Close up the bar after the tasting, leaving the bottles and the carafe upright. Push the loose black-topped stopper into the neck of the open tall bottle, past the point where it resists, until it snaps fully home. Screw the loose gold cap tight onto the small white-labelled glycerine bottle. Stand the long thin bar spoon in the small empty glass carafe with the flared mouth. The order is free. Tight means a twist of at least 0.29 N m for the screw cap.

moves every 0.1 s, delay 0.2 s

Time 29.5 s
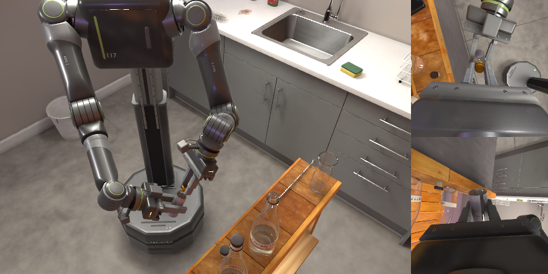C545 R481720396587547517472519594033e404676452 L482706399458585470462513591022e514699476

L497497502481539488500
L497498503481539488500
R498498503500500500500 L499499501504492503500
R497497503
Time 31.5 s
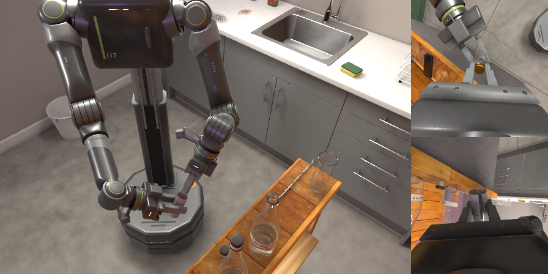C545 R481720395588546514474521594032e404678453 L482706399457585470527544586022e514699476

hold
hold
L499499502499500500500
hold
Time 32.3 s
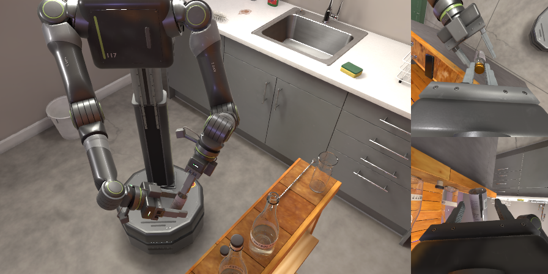C545 R480719395587546516473520594070e403678454 L482705399457585469528545585022e514699476

R469483498 L525499501501500498500
R471483497 L536497500503501496500
R476485498500499500500 L544495498504501493500
R483490499 L548495497504501492500
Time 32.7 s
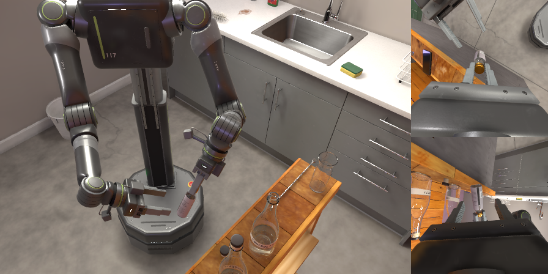C545 R468712393587546515473520594070e397684455 L490706399459587471530543585022e520698477

R490494500 L549496497504501492500
L550496498505501491500
L550496498505501491500
L550497498505501491500
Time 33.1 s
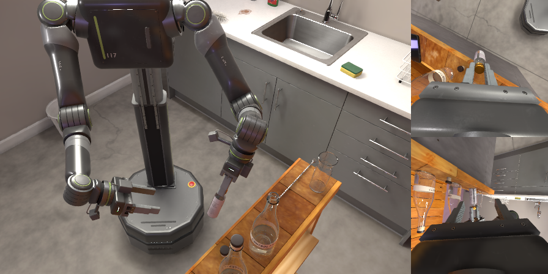C545 R462709392587546516472520594070e392685454 L513704397469593478536533587022e532689474

L550499498505501491500
L550499498505502491500
L550499498505502491500
L550500499505501491500
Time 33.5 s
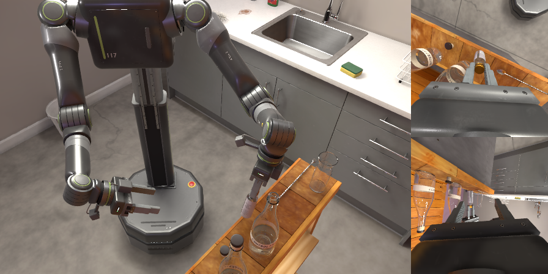C545 R462709392587546516472520594070e392685454 L536704395481597486541520589022e540679471

L550502500505501491500
L549503500505501492500
L543506500504501493500
L534510501503501494500
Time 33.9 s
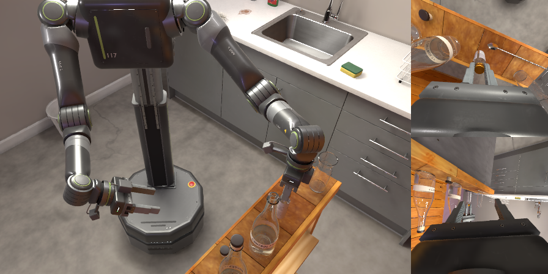C545 R462709392587546516472520594070e392685454 L559705394493600495545507589022e543670467

L521512502
L509511502500500498500
L502507502
L498502502
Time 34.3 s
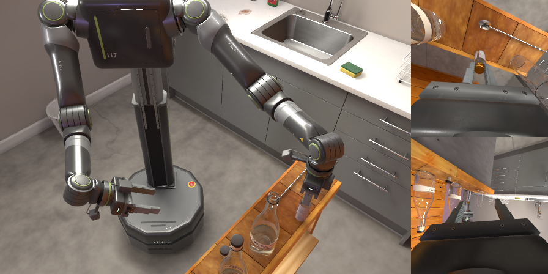C545 R462709392587546516472520594070e392685454 L572710394499600499546501589022e543662462

hold
hold
hold
hold
